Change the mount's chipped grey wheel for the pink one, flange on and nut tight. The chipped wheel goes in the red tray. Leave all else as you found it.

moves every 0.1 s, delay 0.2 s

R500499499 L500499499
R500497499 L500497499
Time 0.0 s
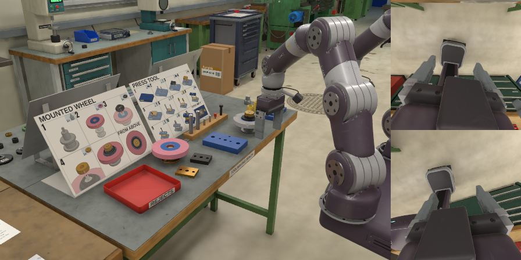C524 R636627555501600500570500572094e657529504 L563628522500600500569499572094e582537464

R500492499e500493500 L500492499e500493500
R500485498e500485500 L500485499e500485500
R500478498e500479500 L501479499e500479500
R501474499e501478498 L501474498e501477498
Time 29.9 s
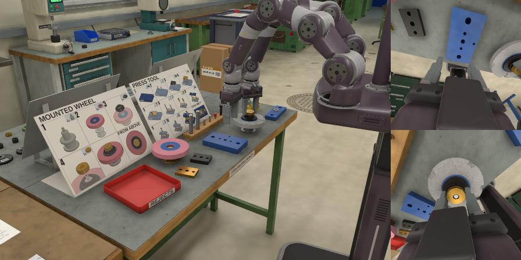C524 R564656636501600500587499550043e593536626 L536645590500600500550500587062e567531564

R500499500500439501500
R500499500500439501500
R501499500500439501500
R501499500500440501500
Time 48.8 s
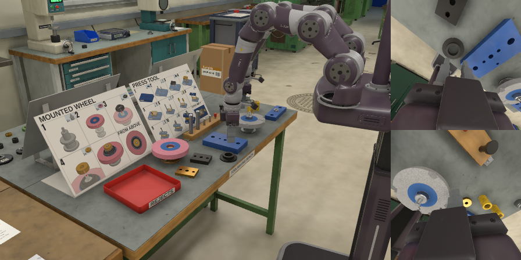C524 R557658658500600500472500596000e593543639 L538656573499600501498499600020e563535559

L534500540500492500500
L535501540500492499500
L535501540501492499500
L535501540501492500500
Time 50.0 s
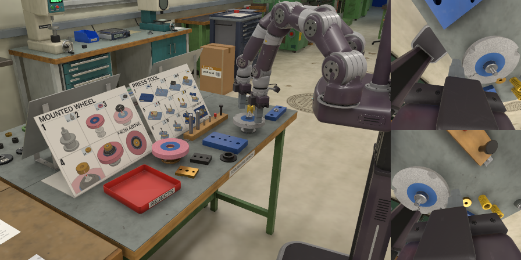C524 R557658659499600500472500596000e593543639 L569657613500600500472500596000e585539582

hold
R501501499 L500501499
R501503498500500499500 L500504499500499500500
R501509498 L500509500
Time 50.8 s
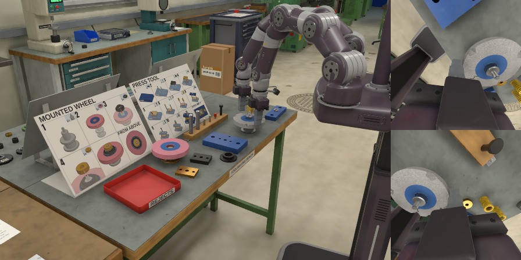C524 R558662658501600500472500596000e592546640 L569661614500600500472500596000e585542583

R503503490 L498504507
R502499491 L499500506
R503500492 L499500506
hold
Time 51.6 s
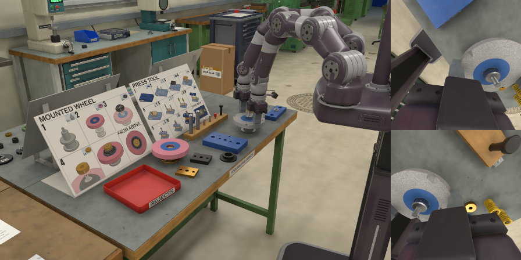C524 R558666656499600501472499596000e590548638 L569665616501600499471502596000e584547586

R503476493 L498473506
R503468493 L498466506
R503465493 L498462505
R501466490498499499500 L497462503503499501500
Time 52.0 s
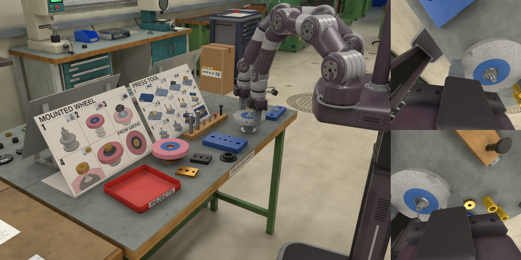C524 R558659656499600501472498596000e593541637 L569659616501600498471502596000e585541583

R498469485498498499500 L496465499503498501500
R492473476498494499500 L495470492502495501500
R487478467498491499500 L493474484502491501500
R482483457498487499500 L492479476503487501500
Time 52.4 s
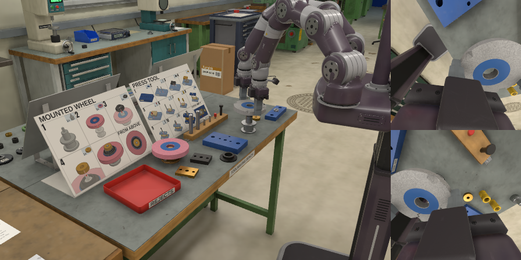C524 R557647654499600501470498595000e595534634 L568647614501600498470502595000e587533580

R478486450498485499500 L490482471503485501500
R476488446498484499500 L489485469503484501500
R477489446498484499500 L489485470502484501500
R480490451498485499500 L489486475502486501500
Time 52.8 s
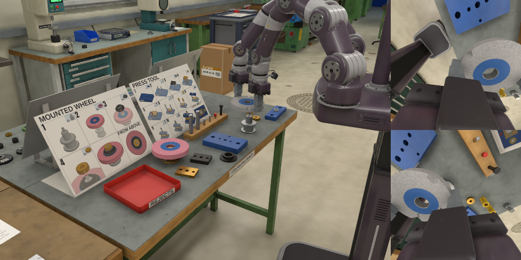C524 R548639640500600502454498589000e594530625 L566640603501600498454502589000e586524571

R485491457498487499500 L490487480502488501500
R491493467497491499500 L492490487502491502500
R497496477497494499500 L493492494502494502500
R501498487 L494494501
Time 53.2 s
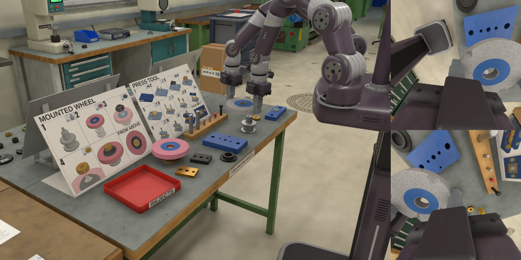C524 R538636622500600502437498578000e590531614 L563636590502600498437503577000e584518563

hold
R506499495498500499500
R506499495
hold
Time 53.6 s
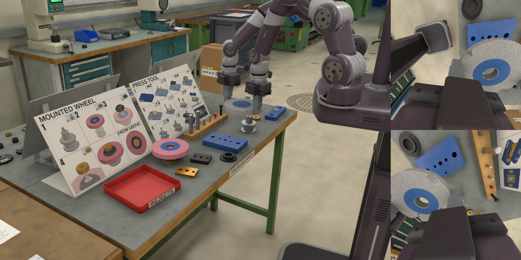C524 R536635618499600502433498574000e589532612 L563635586502600498432503574000e584517561

B501504500
B504512500
B507521500
B509530500
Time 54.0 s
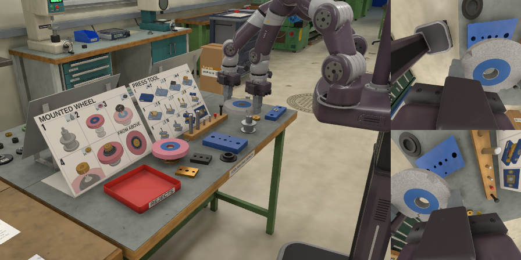C524 R536635617499600501433498574000e589532611 L563635586502600497432503574000e584517561

L493496503 B512539500
B514546500
B516552500
B518558500
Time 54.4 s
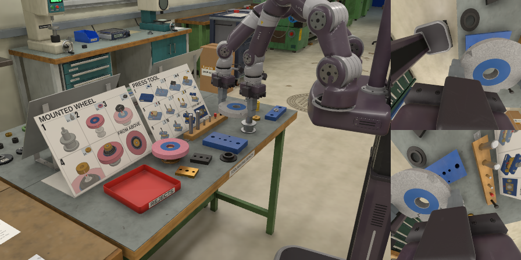C524 R526635606499600501433498574000e577532598 L553635575502600497432503574000e572517548

B520562500
B521566500
B521568500
B521569499
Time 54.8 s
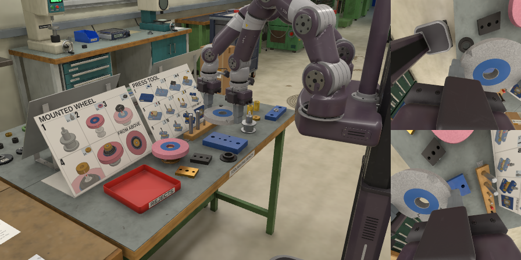C524 R509635587499600501433498574000e560532578 L536635556502600497432503574000e554517528

B522570499
B521567500
B521567500
B519562500
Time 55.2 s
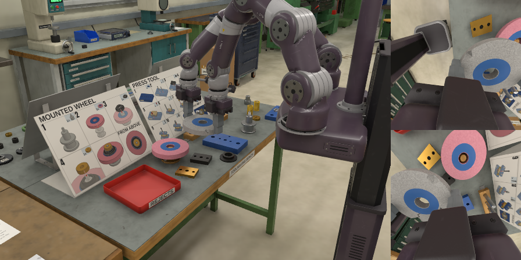C524 R489635564499600501433498574000e540532556 L516635533502600498432503574000e535517505

B518558500
B516552500
B514546500
B512538500
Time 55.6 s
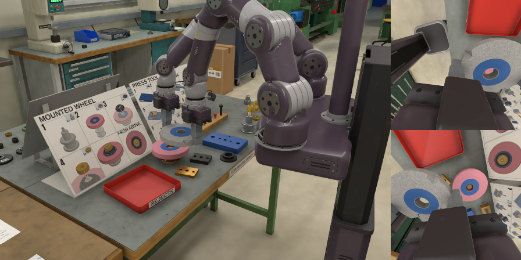C524 R473635546499600502433498574000e527532541 L500635515502600498432503574000e522517490

B509530500
B507522500
B504513500
hold
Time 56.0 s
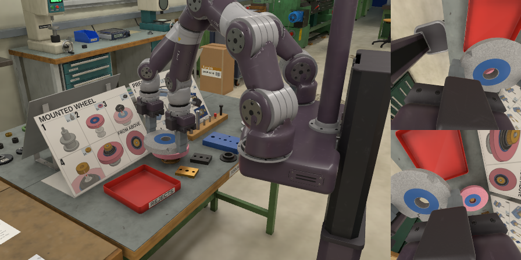C524 R462635533499600502433498574000e516532528 L489635502502600498432503574000e510517477

hold
hold
hold
hold
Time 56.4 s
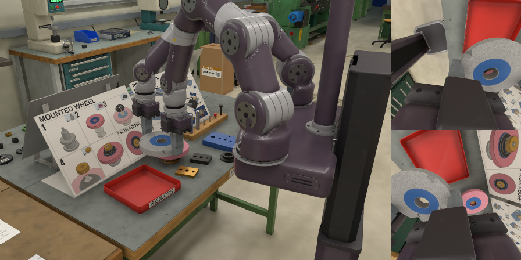C524 R460635531499600501433498574000e513532525 L487635500502600498432503574000e508517474

hold
hold
hold
hold
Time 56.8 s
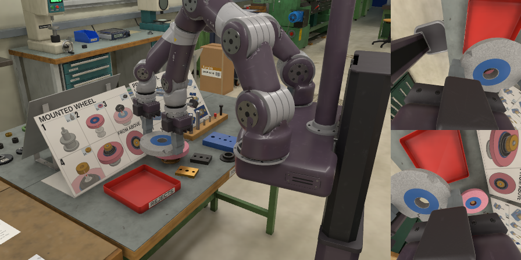C524 R460635531499600501433498574000e513532525 L487635500502600498432503574000e508517475

R507499496499502498500 L494496505503502502500
R506500496499505498500 L492497503503505502500
R506502496498508498500 L489498499503509502500
R507503496498512498500 L485499496503512502500
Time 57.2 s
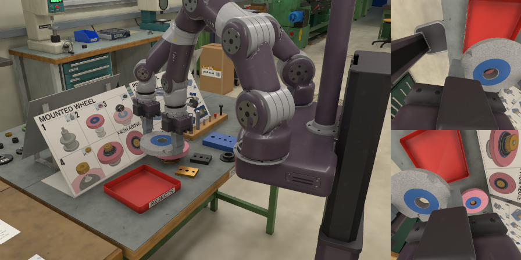C524 R460635531499600502434498575000e513532525 L486635499503600498434503575000e507517474

R507503497498515498500 L482500494503515502500
R506504496498518499500 L478501493503518502500
R505505495499519499500 L476502493502519502500
R503505494499519499500 L473503494502519502500
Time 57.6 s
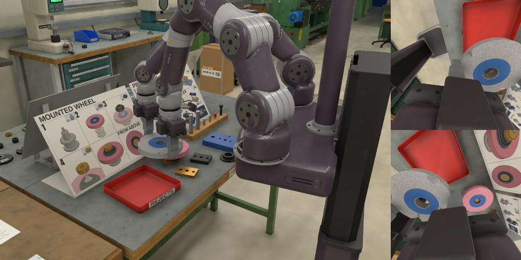C524 R460636531499600501446499584000e513533525 L482636496502600498445503584000e505518473

R500507493498519499500 L470506495502519502500
R497511493498519499500 L467510495502519502500
R493517492498517499500 L465515497502518502500
R490522492498516499500 L464520498502517502500
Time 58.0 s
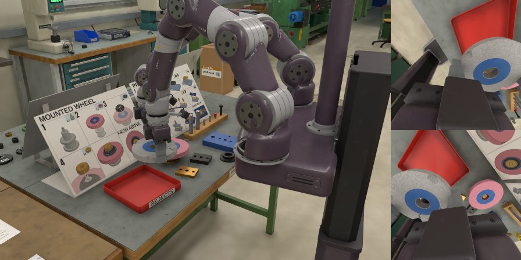C524 R460640531499600502474498596000e511536525 L471640491502600498473502596000e496523470

R490528492498513499500 L468526500502514502500
R491531492498510500500 L476530501502510502500
R496530492498506500500 L485529504503506502500
R499525494 L493524505
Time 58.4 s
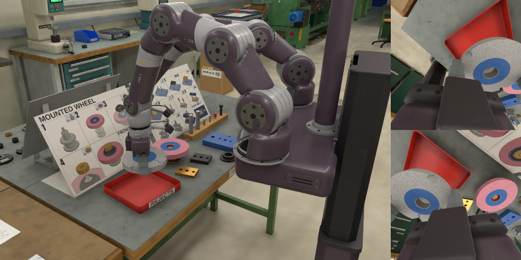C524 R456649530500600502492498600000e507544525 L459649488502600498492502600000e488531470

R501517494 L498516505
R501510494 L499508506
R501503494 L499502506
L499498506502501502500
